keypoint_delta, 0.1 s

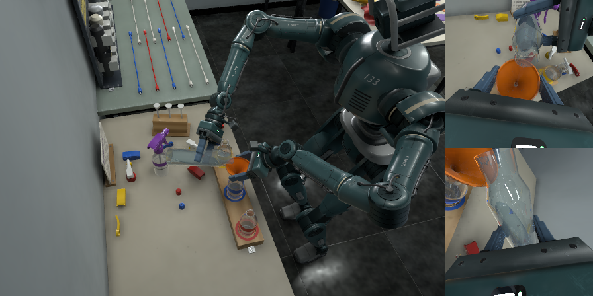R -29 895 673, -27 53 -81, -37 -83 -42, 55. L 86 900 648, -71 67 19, 26 1 96, 79. Base. Camera 1087, 3 78 63, 100 -4 0

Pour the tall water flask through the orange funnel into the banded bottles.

R500499500498496498503505503 L500500500499500495502500506 B500500500
